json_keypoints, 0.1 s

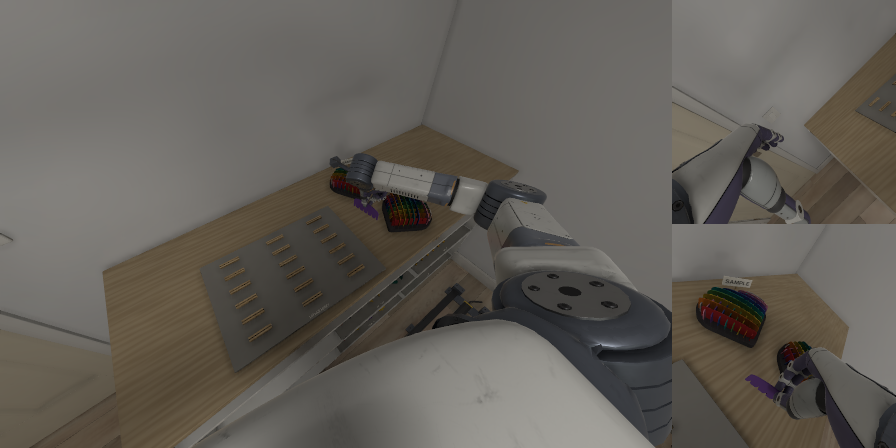R 569 -377 133, 0 6 -100, 44 -90 -5, 0, tips 16 41 124, 21 53 122, 4 52 124, -10 41 67, -21 38 63. L 357 513 489, 0 0 -100, -100 0 0, 96, tips 15 12 123, 21 -106 124, 4 -106 125, -13 -107 122, -28 -104 102. Base. Head -26 50. Camera 119 -34 687, 57 -28 -77, -44 -90 0
{"right": {"points": [568.5, -384.4, 252.8, 564.6, -368.2, 133.5, 573.5, -386.1, 132.5], "thumb": [15.7, 40.6, 124.4], "index": [21.3, 53.2, 122.5], "middle": [4.5, 52.4, 124.2], "ring": [-10.1, 41.0, 67.1], "little": [-20.9, 37.9, 62.5]}, "left": {"points": [357.3, 513.1, 608.7, 299.3, 513.0, 488.7, 415.3, 512.9, 488.7], "thumb": [15.0, 12.0, 123.1], "index": [21.1, -105.7, 124.2], "middle": [4.0, -106.2, 125.3], "ring": [-12.6, -106.9, 121.5], "little": [-28.2, -104.4, 102.2]}, "base": [0.0, 0.0, 0.000], "head": [-0.460, 0.879]}

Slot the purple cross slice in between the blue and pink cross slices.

{"right": {"points": [553.2, -445.6, 259.7, 551.3, -427.8, 140.7, 555.9, -447.2, 139.4], "thumb": [16.3, 52.4, 120.4], "index": [20.6, 46.0, 119.1], "middle": [4.7, 46.1, 120.8], "ring": [-10.7, 40.3, 66.7], "little": [-21.3, 37.7, 62.8]}, "left": {"points": [357.3, 512.9, 609.0, 299.3, 512.9, 489.0, 415.3, 512.9, 489.0]}, "head": [-0.459, 0.879]}
